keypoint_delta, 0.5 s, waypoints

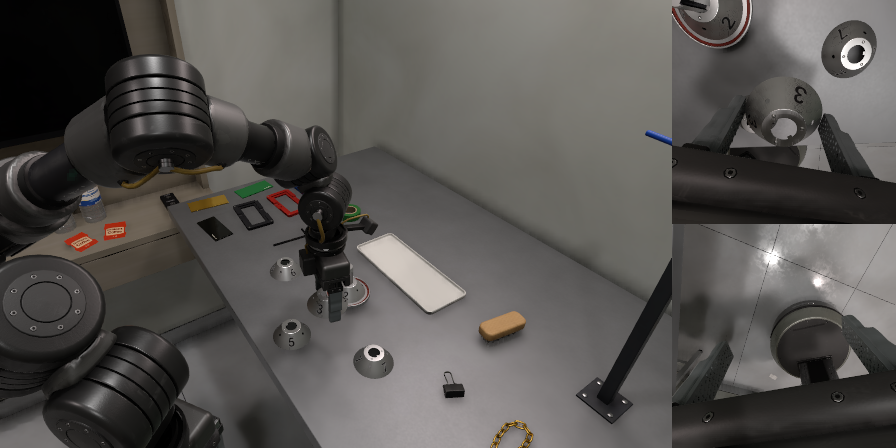R -156 490 196, 0 100 0, -40 0 -92, 110. L -17 567 588, 0 100 -1, 31 -1 -95, 74. Camera 674, 0 56 83, 100 0 0

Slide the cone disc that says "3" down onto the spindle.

R500500499 L538512615522500517479499486
